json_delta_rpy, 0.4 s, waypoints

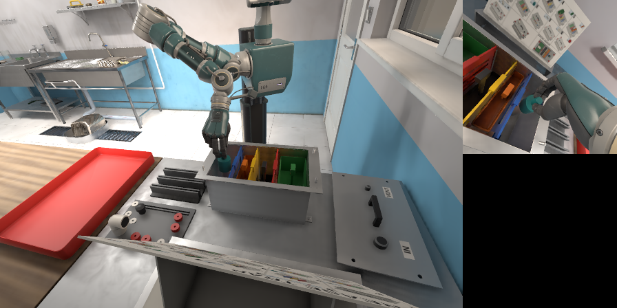R 439 -303 184, 3 -3 -100, 87 -49 4, 10, tips 16 35 124, 24 60 125, 5 58 124, -10 43 56, -22 42 51. Base. Camera 1012 -395 587, -80 17 -58, 26 96 -9

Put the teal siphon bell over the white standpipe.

{"arm": {"position": {"x": 0.5, "y": 0.8, "z": -34.5}, "grip": 0.00, "thumb": {"thumb_x": 0.5, "thumb_y": 11.5, "thumb_z": -3.5}, "index": {"index_x": -1.4, "index_y": -7.0, "index_z": -2.4}, "middle": {"middle_x": 0.7, "middle_y": -4.9, "middle_z": -1.6}, "ring": {"ring_x": -0.1, "ring_y": 0.3, "ring_z": -0.2}, "little": {"little_x": 0.4, "little_y": 0.0, "little_z": 0.0}}, "base": {"forward": 0.0, "left": -0.2, "turn_left": 0.0}}
